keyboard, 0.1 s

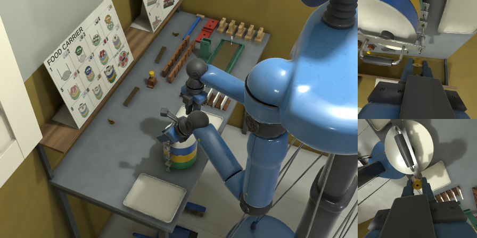R 53 1293 1190, -4 100 -4, -72 0 69, 25. L -57 1291 1075, -53 76 36, -56 0 -83, 25. Base. Camera 2315, 0 74 67, 100 0 0

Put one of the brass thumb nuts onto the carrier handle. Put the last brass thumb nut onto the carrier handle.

R> x6 L> x6
